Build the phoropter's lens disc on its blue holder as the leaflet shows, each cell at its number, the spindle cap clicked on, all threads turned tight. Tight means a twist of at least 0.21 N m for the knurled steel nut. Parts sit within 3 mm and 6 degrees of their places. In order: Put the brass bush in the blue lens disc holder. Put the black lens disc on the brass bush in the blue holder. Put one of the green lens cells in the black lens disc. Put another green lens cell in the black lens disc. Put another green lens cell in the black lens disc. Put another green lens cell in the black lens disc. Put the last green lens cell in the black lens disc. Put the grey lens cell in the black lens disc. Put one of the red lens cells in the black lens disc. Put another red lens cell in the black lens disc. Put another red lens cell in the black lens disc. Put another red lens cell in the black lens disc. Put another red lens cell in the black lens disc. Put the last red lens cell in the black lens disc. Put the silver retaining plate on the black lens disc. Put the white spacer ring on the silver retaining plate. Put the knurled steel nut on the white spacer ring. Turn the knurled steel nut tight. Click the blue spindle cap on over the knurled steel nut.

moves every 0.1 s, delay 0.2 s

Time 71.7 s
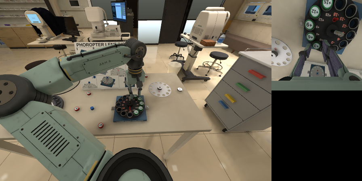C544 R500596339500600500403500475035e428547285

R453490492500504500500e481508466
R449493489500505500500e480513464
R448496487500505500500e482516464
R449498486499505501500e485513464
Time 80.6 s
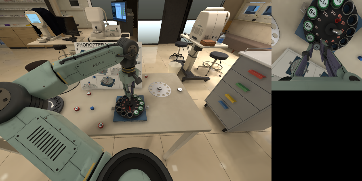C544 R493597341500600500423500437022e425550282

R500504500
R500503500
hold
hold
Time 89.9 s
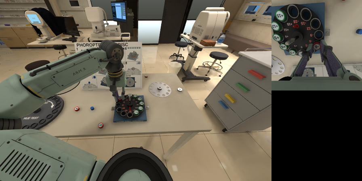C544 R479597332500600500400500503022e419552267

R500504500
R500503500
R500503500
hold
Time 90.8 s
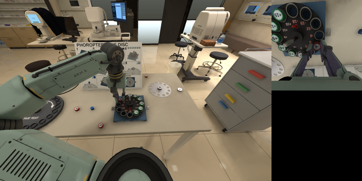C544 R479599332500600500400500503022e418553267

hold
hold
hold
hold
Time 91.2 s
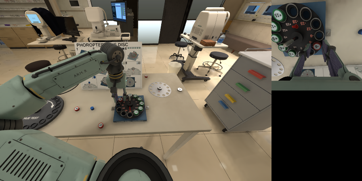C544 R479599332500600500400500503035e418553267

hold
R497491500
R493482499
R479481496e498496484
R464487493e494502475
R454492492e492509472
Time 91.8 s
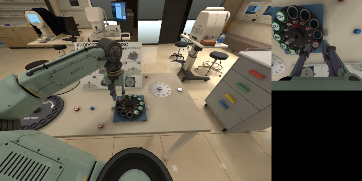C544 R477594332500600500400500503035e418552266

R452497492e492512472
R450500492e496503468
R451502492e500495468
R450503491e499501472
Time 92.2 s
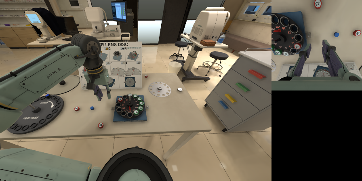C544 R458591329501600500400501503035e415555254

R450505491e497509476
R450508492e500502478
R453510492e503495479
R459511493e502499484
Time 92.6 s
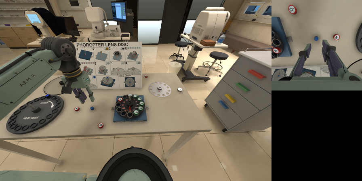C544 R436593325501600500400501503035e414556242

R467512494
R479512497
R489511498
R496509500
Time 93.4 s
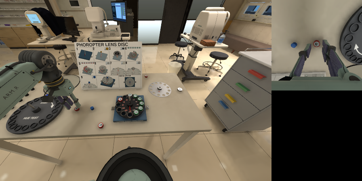C544 R418601322500600500400500503035e414559234

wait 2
R500505500
R501510501
R500512501
R500510500
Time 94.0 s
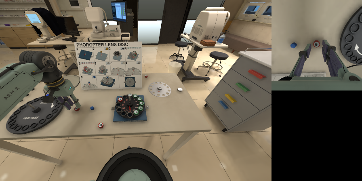C544 R418602322500600500400500503035e414560234

R500506500
R500503500e501497499
R500502500e501497500
hold
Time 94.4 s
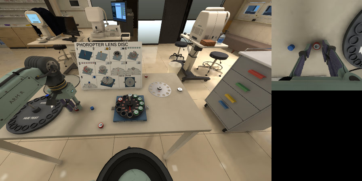C544 R418606322500600500400500503035e413562233

hold
hold
R500500500500500500480
hold
hold
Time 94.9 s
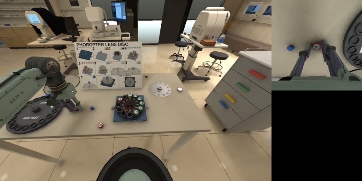C544 R418607322500600500400500503035e413561233

hold
hold
hold
hold
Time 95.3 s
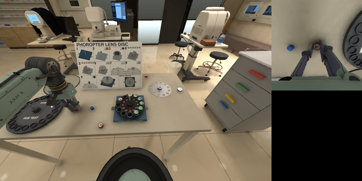C544 R418607322500600500400500503022e413561233

R500500500500500500490
hold
hold
hold
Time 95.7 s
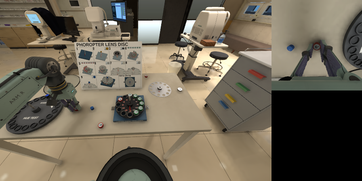C544 R418607322500600500400500503022e413561233

hold
R502490500
R506480500
R518477501500501500500
R532479502e504484506
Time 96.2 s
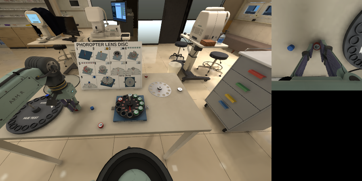C544 R418605322500600500400500503022e414561233

R542483502499502500500e504483508
R547486501e504485510
R548489501500502499500e504487513
R549491502e504487514
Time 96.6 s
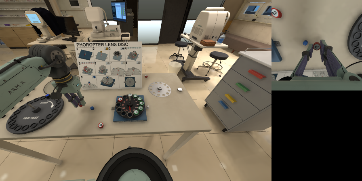C544 R431597323499600500400499505022e415555236

R549492502500501499500e504487517
R549494502500502499500e505487519
R551497502e502496526
R550499502500501499500e500504532
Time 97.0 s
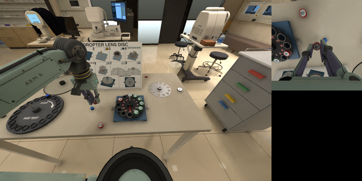C544 R451593323500600500400500507022e417549242

R542503502500501499500
R534506501500502499500
R520509501
R509510501
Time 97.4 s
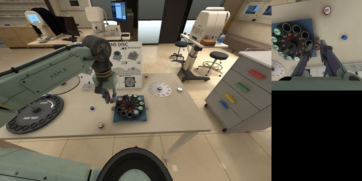C544 R472592324500600500400500509022e418547253

R503509500
R501507500
R500504500
hold
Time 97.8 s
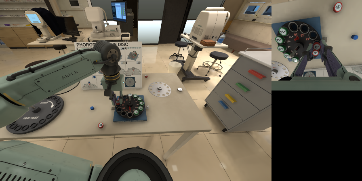C544 R478596324500600500400500510022e418548257

hold
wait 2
R500502500
R500504500
R500505500
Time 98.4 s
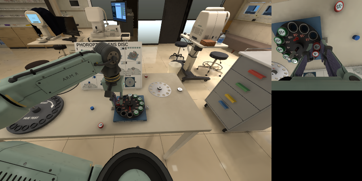C544 R477597324500600500401500510022e418548257

R499504500
hold
R500502500
hold
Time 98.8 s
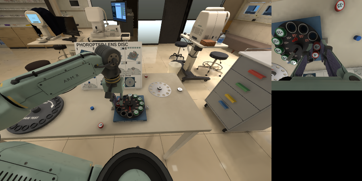C544 R477599324500600500401500510022e418549257

hold
hold
R500500500500500500513
hold
hold
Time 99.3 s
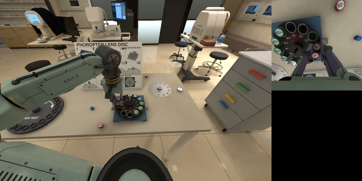C544 R477599324500600500401500510022e418549257

hold
hold
hold
hold
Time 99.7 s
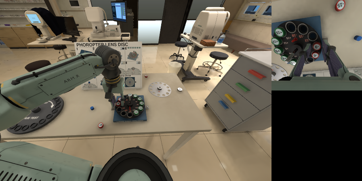C544 R477599324500600500401500510035e418549257

hold
R498491497500508500500
R494483492500517500500e498503494
R485485480500526500500e493513481
R476492467500533500500e491518464
R471500459500539500500e494516449
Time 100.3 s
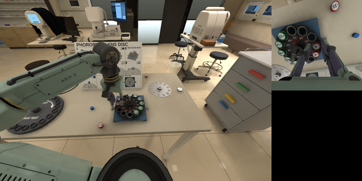C544 R476596323500600500402500522035e417550256

R470505458500541501500e500508438
R473509462499538501500e507500439
R480511471499531500500e507504453
R487513482499523500500e506503470
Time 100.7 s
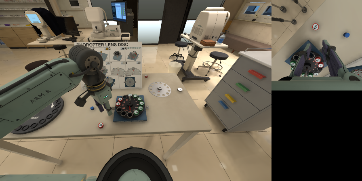C544 R465595307500600501428499569035e415557235

R493513491499515500500e505498482
R497510496499508501500e504495491
R500506499
R500503500
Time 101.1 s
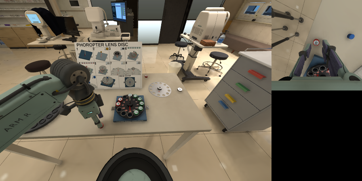C544 R459600298500600500457500590035e417558220

R500502500
hold
hold
hold
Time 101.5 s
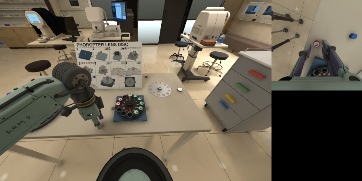C544 R458602298500600500459500591035e418557219

R500505500
R500510500
R500511500
R500509500
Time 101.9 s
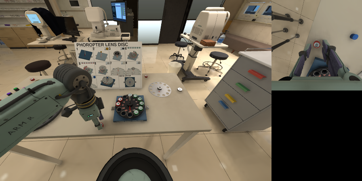C544 R458603298500600500459500591035e417558219

R500506500
R500503500
hold
R500501500
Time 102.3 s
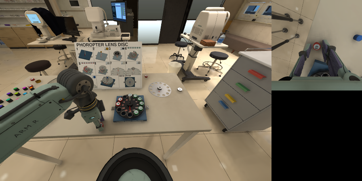C544 R459607298500600500459500591035e417560219

hold
hold
R500500500500500500480
hold
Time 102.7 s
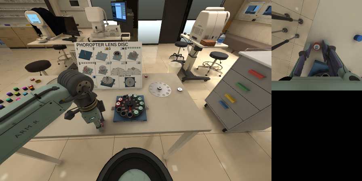C544 R459607298500600500459500591035e417560219

hold
hold
hold
hold
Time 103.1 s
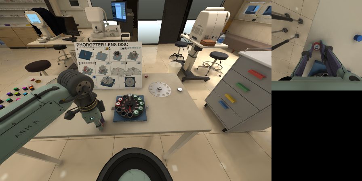C544 R459607298500600500459500591023e417560219

hold
R500500500500500500490
hold
hold
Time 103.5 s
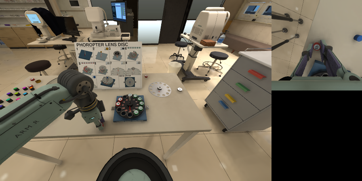C544 R459607298500600500459500591022e417560219

hold
hold
R500490501500501500500
R502480502500502500500e502489503
R508473510500503500500e501482515
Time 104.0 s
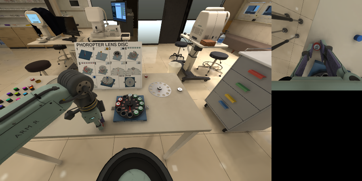C544 R459607298500600500459500591022e417560219

R516473519500504500500e500478528
R525477525500505500500e501475538
R533482525500505499500e503476541
R539487519500504499500e501487546
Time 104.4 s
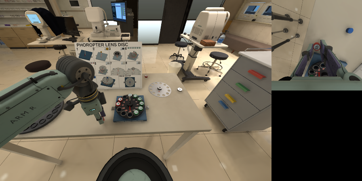C544 R462597302499600500463500593022e417553226

R543493513500504499500e500495547
R537501505501503500500e501497534
R528507500501502500500e503496521
R515511498e501499509
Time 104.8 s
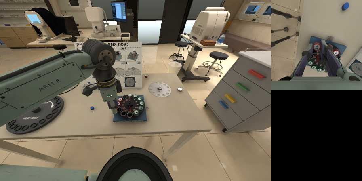C544 R478591310500600499469501595022e418546245

R505512499e499503502
R501510500500500499500e498504500
R500507500
R500504500
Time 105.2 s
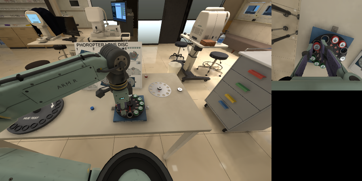C544 R486595310499600500471500596022e419545251

hold
hold
hold
hold
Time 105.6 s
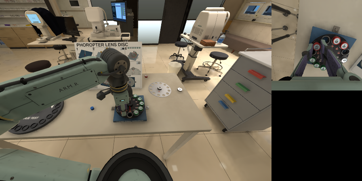C544 R486597310500600500471500596022e418546251

R499502501
R499504501
R500505500
R500504500
hold
R500501500
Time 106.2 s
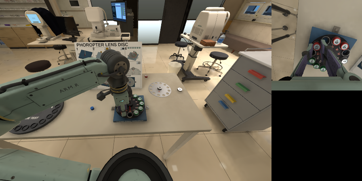C544 R486598310500600500471500596022e418547251

hold
hold
hold
R500500500500500500513
hold
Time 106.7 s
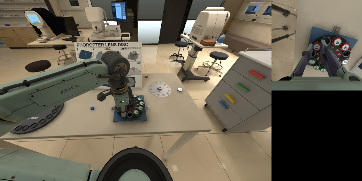C544 R486599310500600500471500596022e418547251

hold
hold
hold
hold
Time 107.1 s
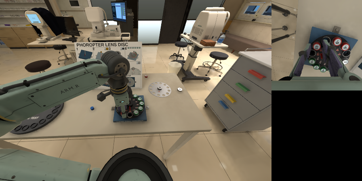C544 R486599310500600500471500596035e418547251

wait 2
R500489500
R504478500
R519476499500502501500e505495523
R535481500499504501500e510492541
R547490505499506501500e517493558
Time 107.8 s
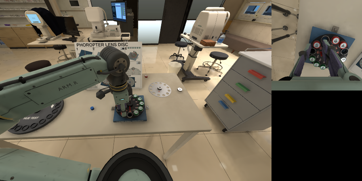C544 R486594310500600500471500596035e419546252

R552497511499508502500e524496569
R550502521499509502500e530500572
R544504532500510502500e534505568
R538504541500510502500e535511562
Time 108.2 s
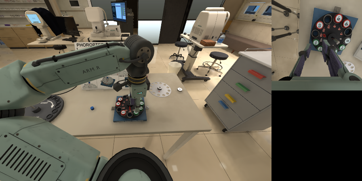C544 R504589312497600499479500598035e426543275

R532505546500510502500e534509549
R526506549501510502500e533505538
R523505553501510502500e532504532
R520505554501510501500e531506529
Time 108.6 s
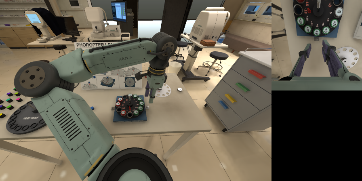C544 R521591328493600498494501600035e441546301

R519506554501511502500e532507527
R518506553502510502500e533506524
R518506554502510502500e535507523
R518506555502509501500e537508522
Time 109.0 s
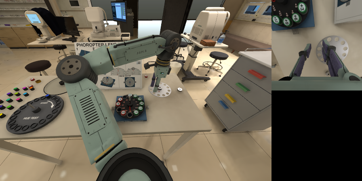C544 R531593350490600499509501600035e456548314

R518506554502508501500e538503517
R516506554502506500500e539503515
R514506556502504500500e541507515
R508508556e542512515
